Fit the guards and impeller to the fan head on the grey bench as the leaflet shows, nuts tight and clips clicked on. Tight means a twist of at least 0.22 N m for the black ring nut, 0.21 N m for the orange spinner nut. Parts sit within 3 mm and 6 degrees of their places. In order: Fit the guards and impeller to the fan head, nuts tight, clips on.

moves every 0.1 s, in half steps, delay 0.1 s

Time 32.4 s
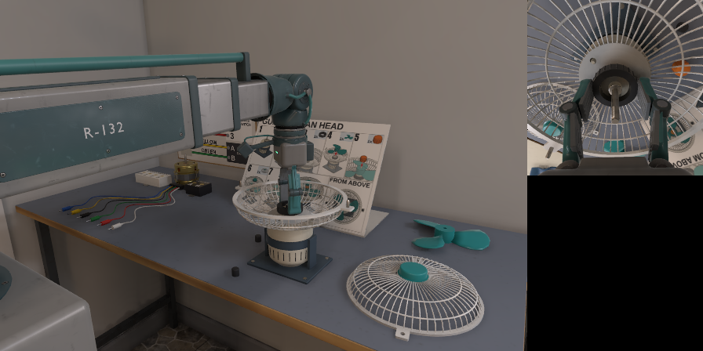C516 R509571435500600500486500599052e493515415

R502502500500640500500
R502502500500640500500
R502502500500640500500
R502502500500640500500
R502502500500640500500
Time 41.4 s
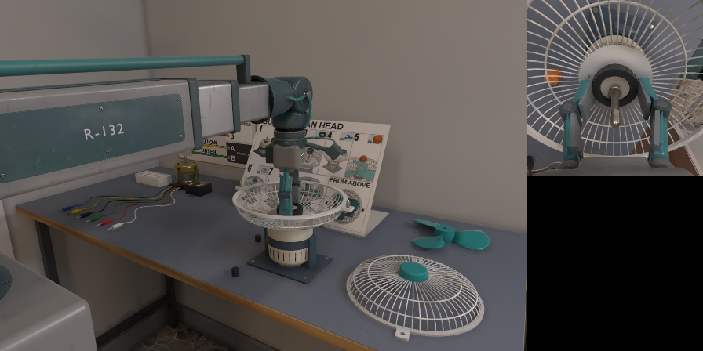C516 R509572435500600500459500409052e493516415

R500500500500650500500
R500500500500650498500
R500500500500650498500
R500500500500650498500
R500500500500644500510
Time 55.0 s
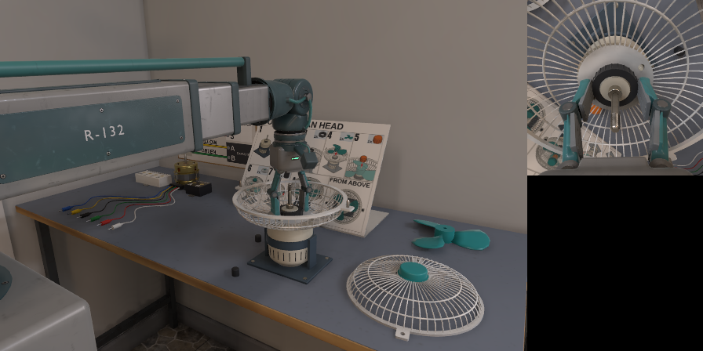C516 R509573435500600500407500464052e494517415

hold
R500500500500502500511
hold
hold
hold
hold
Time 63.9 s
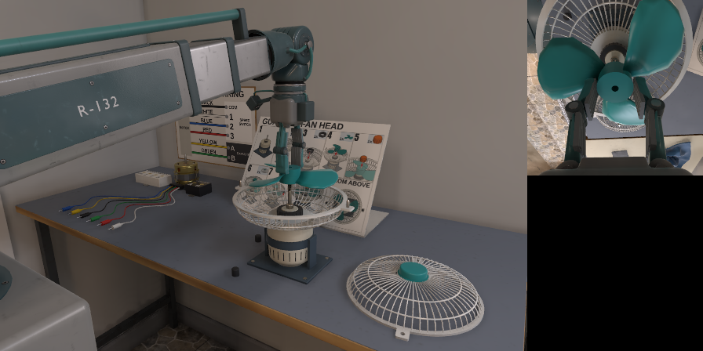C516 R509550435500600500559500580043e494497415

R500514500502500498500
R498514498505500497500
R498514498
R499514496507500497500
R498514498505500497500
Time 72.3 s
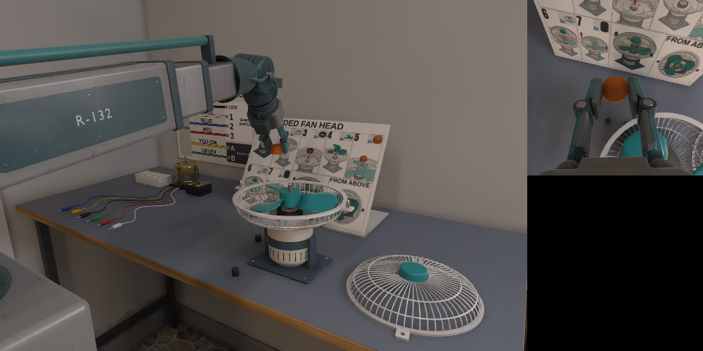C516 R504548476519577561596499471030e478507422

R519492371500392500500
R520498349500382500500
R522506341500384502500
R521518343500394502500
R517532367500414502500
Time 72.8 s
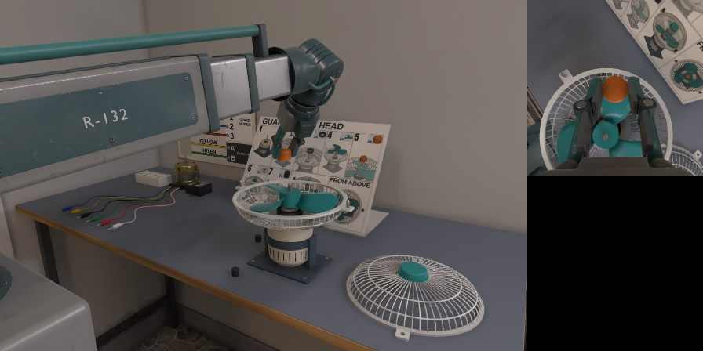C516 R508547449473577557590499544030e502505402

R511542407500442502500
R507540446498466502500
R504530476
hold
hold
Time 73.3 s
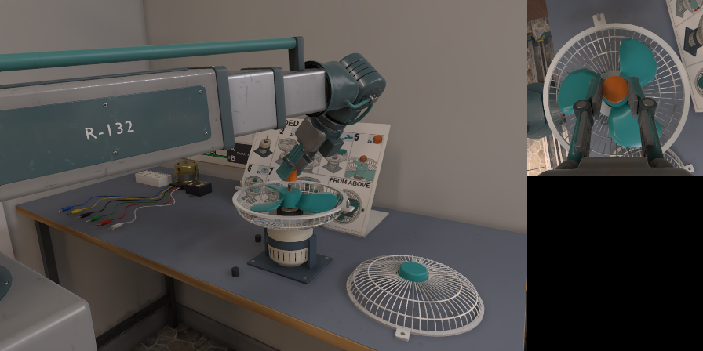C516 R510553434455577545570500571030e515511393

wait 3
R500502500
R500504500
R500508500
R500512500
R500514500
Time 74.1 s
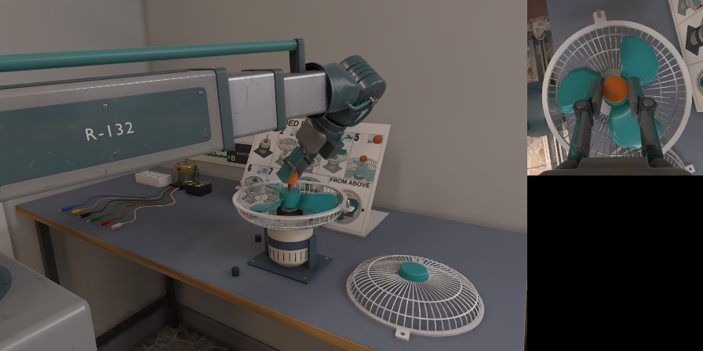C516 R510554434454577545570500571030e516512393

R500514500
R500512500
R500512500
R500512500
R500512500
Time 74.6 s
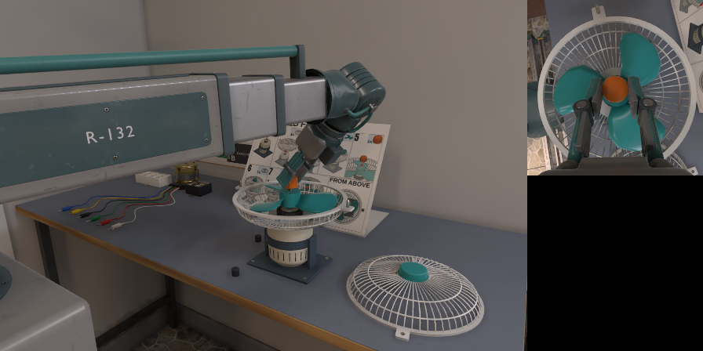C516 R510557434454577545570500571030e516514393

R500514500
R500512500
R500500500
hold
hold
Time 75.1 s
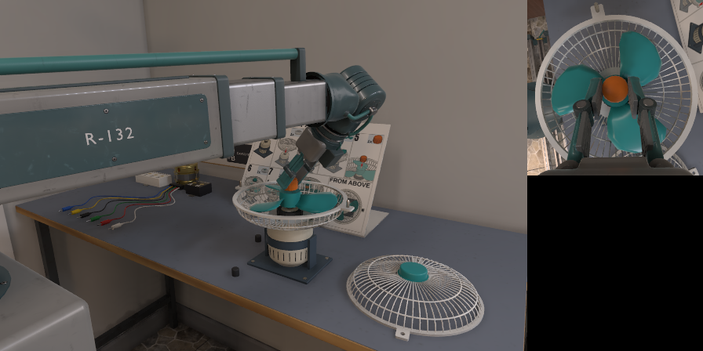C516 R510558434454577545570500571030e516515393

hold
hold
hold
R500500500500500500514
hold
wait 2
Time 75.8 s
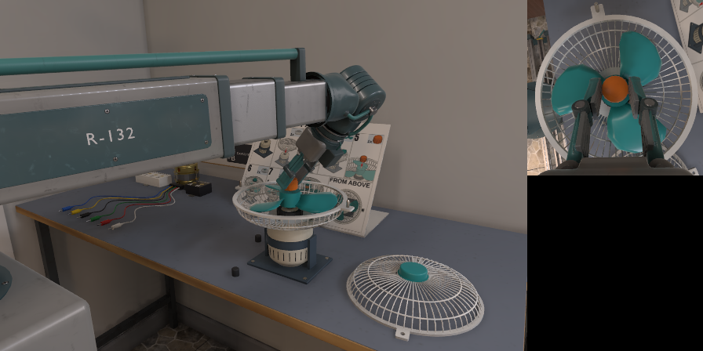C516 R510558434454577545570500571036e516515393

hold
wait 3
R500500500495484493500
R502500502490466486500
R501500504484438475500
R501500506479416464500
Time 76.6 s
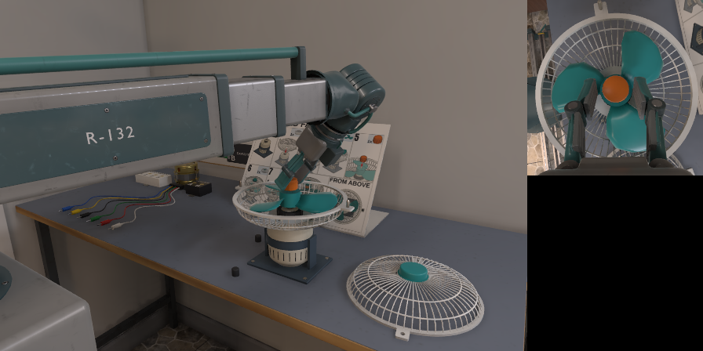C516 R510558434454579540565500576044e516514396

R499500504481398456500
R499502504484390449500
R497502504492386446500
R496500501501386445500
R494502499508390449500
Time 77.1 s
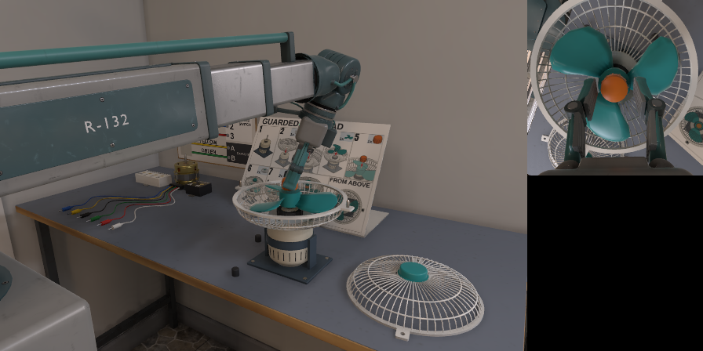C516 R510558435467594502504499600044e511507416

R496502497514400454500
R496502497514418464500
R498502500512440476500
R500502500508466487500
R500502500505484495460
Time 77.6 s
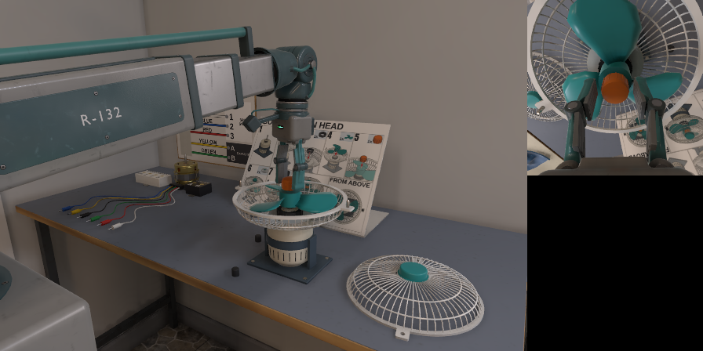C516 R509558435496600497445500583044e495504417

R500500500502494498460
R500500500500498498460
R500500500500500500500
R500500500500500500465
hold
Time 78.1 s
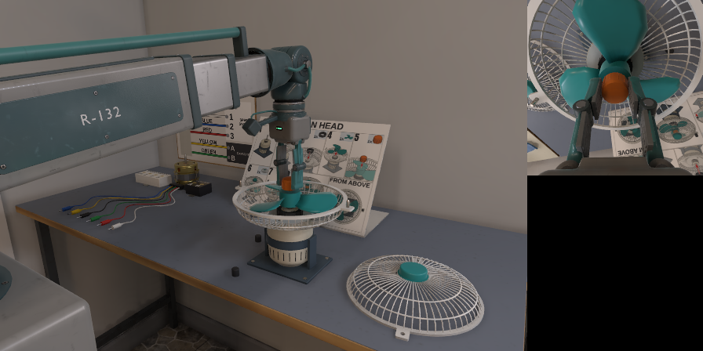C516 R509558435501600500436501577030e493504415

hold
hold
R500500500500544500500
R500500500502588500500
R500500500502624500500
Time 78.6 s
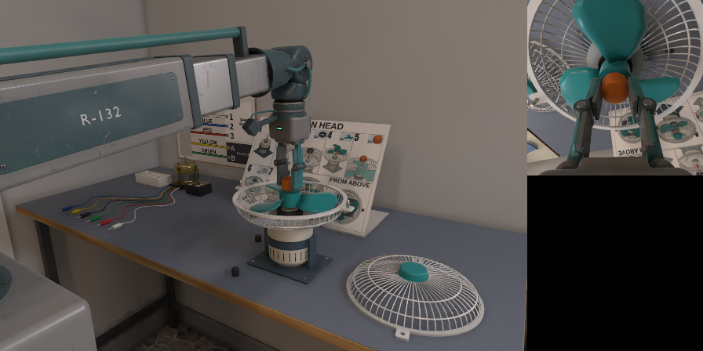C516 R509558435500600500439500579029e493504415

R500500500502636500500
R500500500502640500500
R500500500502640500500
R500500500502640500500
R500500500500640500500
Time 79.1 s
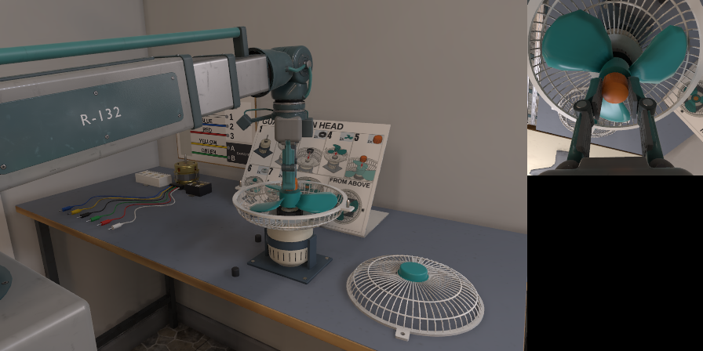C516 R509558435500600500515500599029e493504415

R500500500500640500500
R500500500500642500500
R500500500500642500500
R500500500500642500500
R500500500500640500500
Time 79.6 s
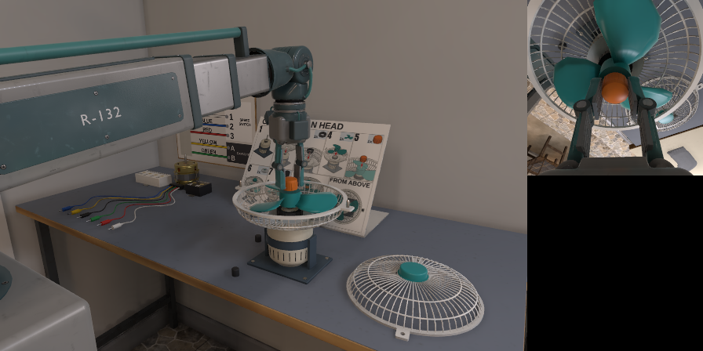C516 R509559435500600500590500543029e494505415

R500500500500640500500
R500500500500640498500
R500500500500640498500
R500500500500640500500
R500500500500640500500
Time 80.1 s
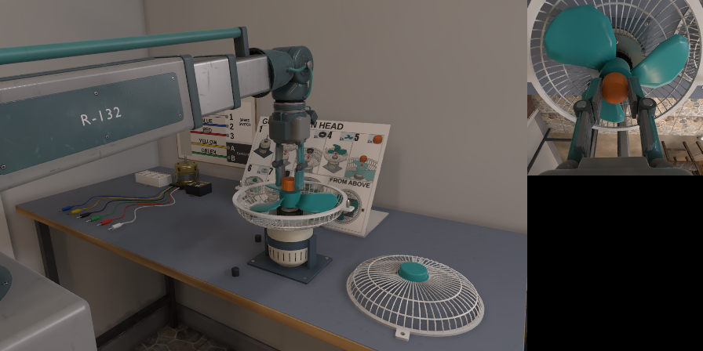C516 R509559435500600500581500441029e494505415

R500500500500642500500
R500500500500642500500
R500500500500642500500
R500500500500640500500
R500500500500640500500
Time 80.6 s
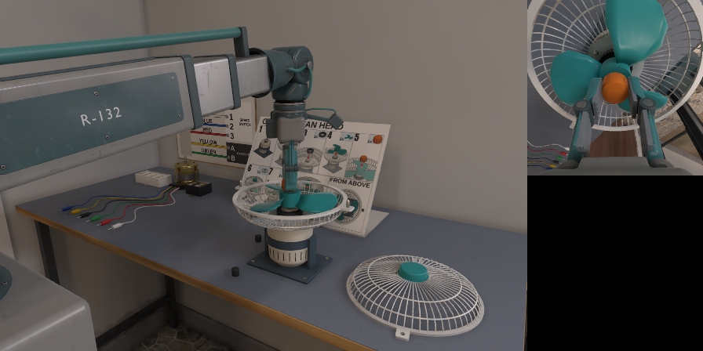C516 R509559435500600500496500400029e494505415

R500500500500640500500
R500500500500640500500
R500500500500640500500
R500500500500640500500
R500500500500642500500
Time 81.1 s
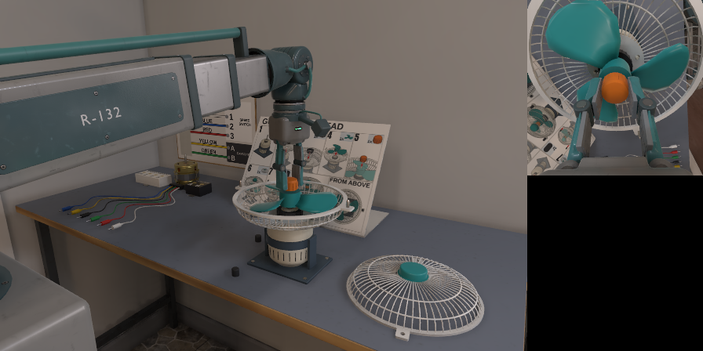C516 R509559435500600500415500447029e493505415

R500500500500642500500
R500500500500634500510
R500500500500596500500
R500500500500554500500
hold
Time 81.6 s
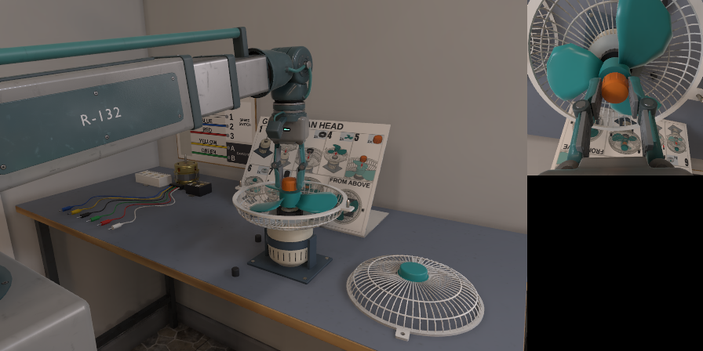C516 R509559435500600500407500536034e493505415

R500500500500498500500
R500500500500454500500
R500500500500408500500
R500500500500372500500
R500500500500356500500
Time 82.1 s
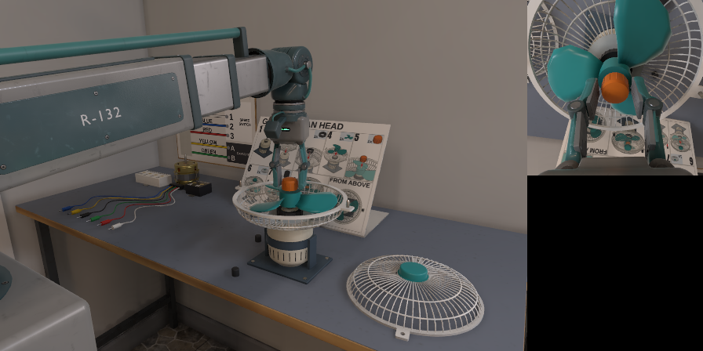C516 R509559435500600500404500526040e493505415

R500500500500352500500
R500500500500350500500
R500500500500350500500
R500500500500350500500
R500500500500350500500
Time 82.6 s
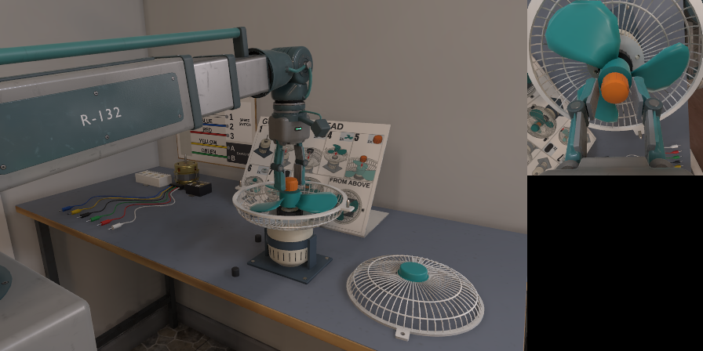C516 R509559435500600500420500440040e493505415

R500500500498350500500
R500500500498350500500
R500500500500350500500
R500500500500348500500
R500500500500348500500
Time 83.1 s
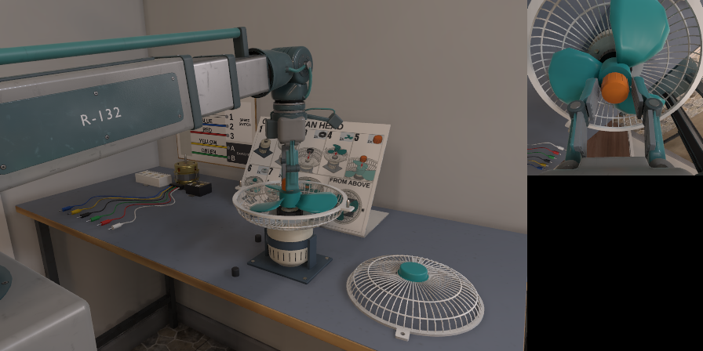C516 R509559435500600500522500402040e493505415

R500500500500348500500
R500500500500350500500
R500500500500350500500
R500500500500350500500
R500500500500350500500
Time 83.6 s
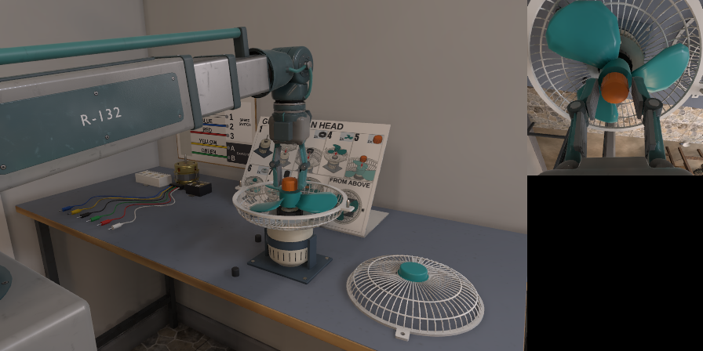C516 R509559435500600500596500471040e494505415

R500500500500350500500
R500500500500350500500
R500500500500350500500
R500500500500350500500
R500500500500350498500
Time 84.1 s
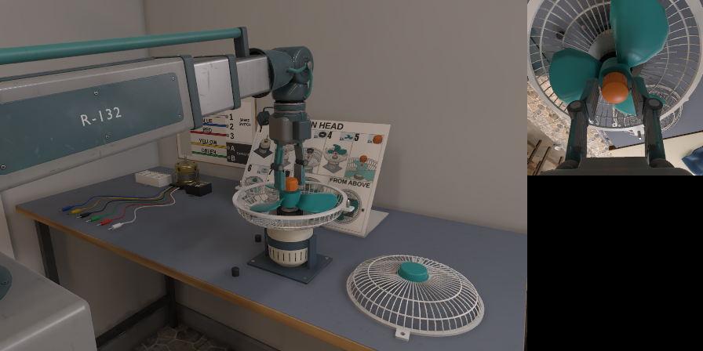C516 R509559435500600500573500568040e494505415

R500500500500350498500
R500500500500348500500
R500500500500348500500
R500500500500356500500
R500500500500396500500
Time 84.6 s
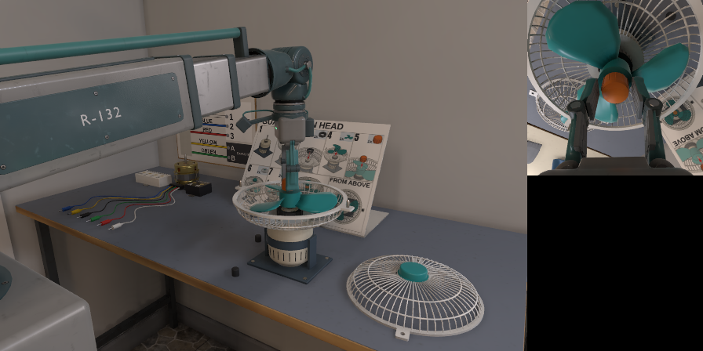C516 R509559435500600500477500597040e493505415

R500500500500442500500
hold
R500500500500494500478
hold
hold
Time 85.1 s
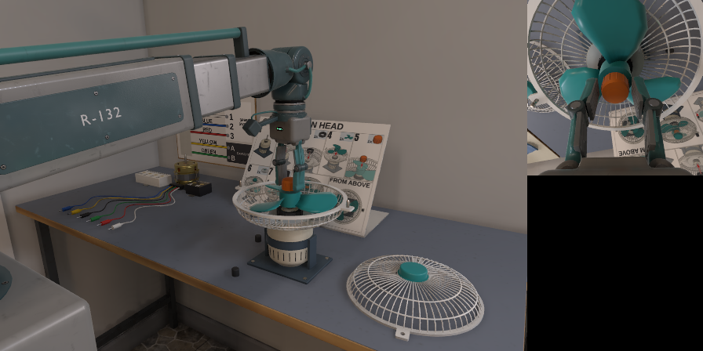C516 R509559435500600500436500577040e493505415

hold
hold
hold
hold
hold
hold
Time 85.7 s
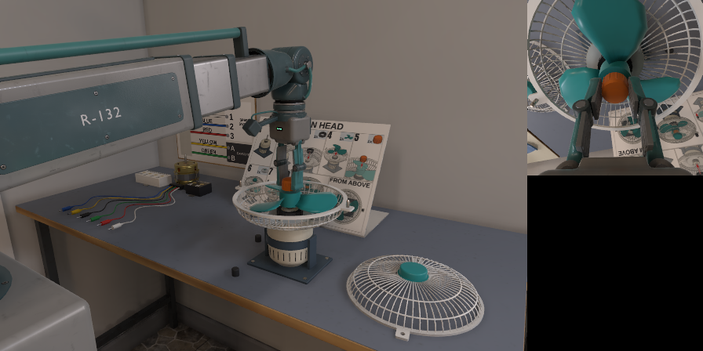C516 R509559435500600500436500577031e493505415

hold
hold
hold
R500500500500548500500
R500502500500594500500
R500502500500632500500
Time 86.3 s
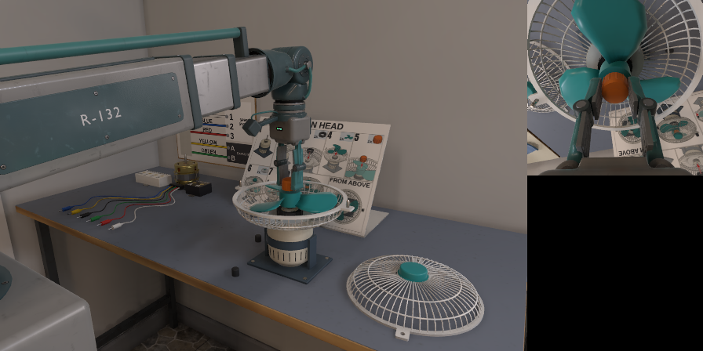C516 R509559435500600500439500579030e493505415

R500502500500644500500
R500502500500648500500
R500502500500650500500
R500502500500652500500
R500502500500652500500
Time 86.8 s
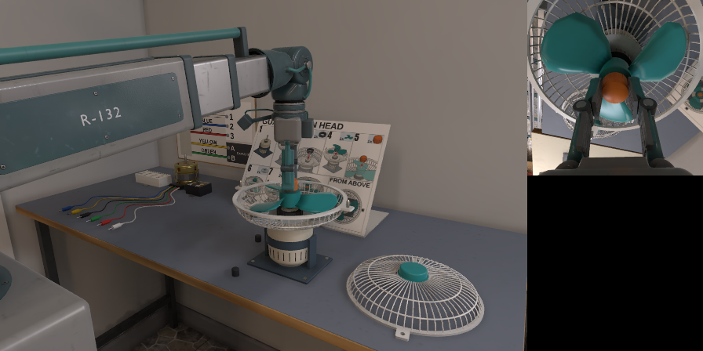C516 R509559435500600500531500595030e493505415

R500502500500652500500
R500502500500650500500
R500502500500650500500
R500502500500650500500
R500502500500650500500
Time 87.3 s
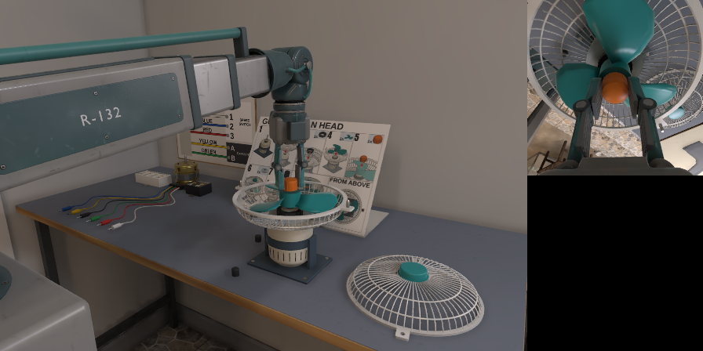C516 R509559435500600500598500521030e493505415

R500502500500650500500
R500502500500652500500
R500502500500652500500
R500502500500652500500
R500502500500650500500
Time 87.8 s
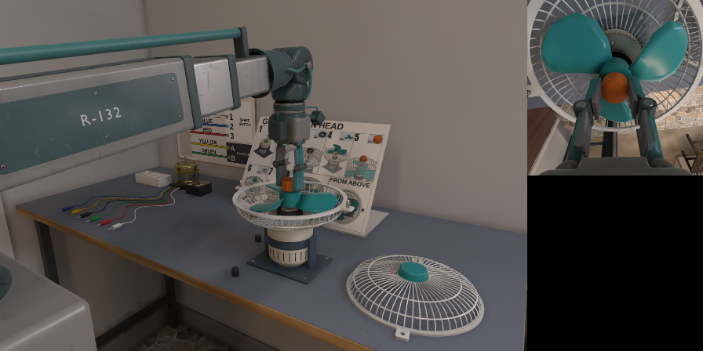C516 R509559435500600500567500425030e494505415

R500502500500650500500
R500502500500650500500
R500502500500650500500
R500502500500650500500
R500502500500650500500
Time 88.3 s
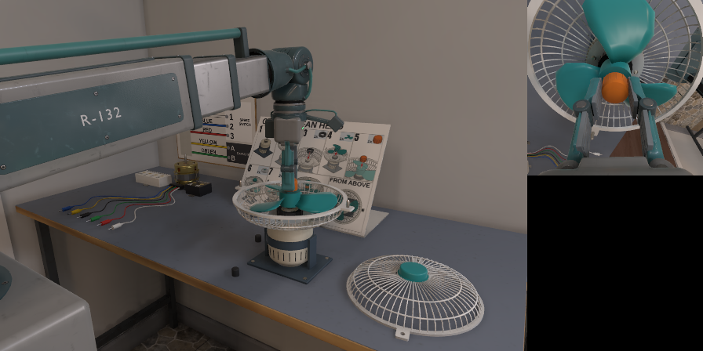C516 R509559435500600500469500405030e494505415

R500502500500652500500
R500502500500652500500
R500502500500652500500
R500502500500650500500
R500502500500642500510
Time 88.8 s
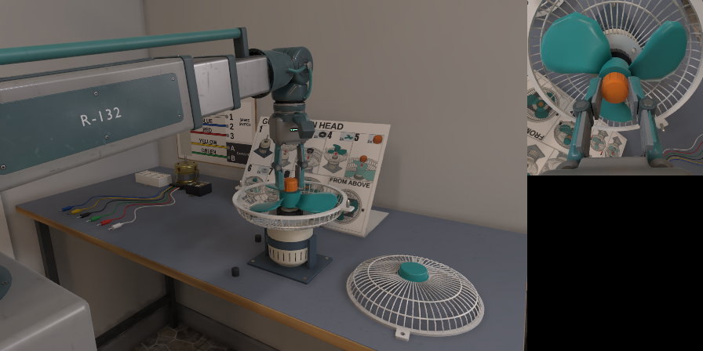C516 R509559435500600500402500480030e493505415

R500502500500604500500
hold
hold
R500498500500498500500
R500498500500456500500
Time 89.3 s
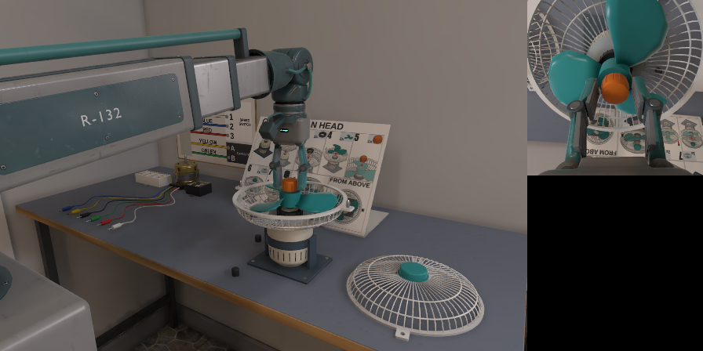C516 R509559435500600500410500544040e493505415

R500498500500410500500
R500500500500372500500
R500500500500356500500
R500500500500350500500
R500500500500350500500
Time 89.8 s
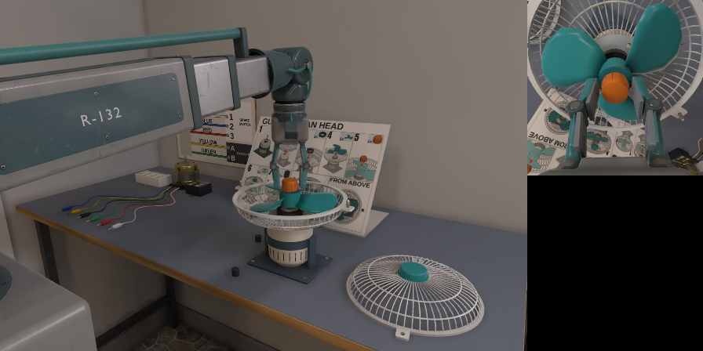C516 R509559435500600500401500488040e493505415

R500500500500350500500
R500500500500350500500
R500500500500350500500
R500500500500350500500
R500500500500348500500
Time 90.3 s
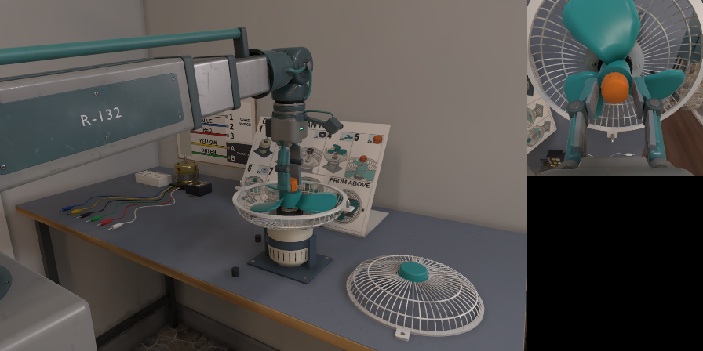C516 R509559435500600500451500413040e493505415

R500500500500348500500
R500500500500350500500
R500500500500350500500
R500500500500350500500
R500500500500350500500
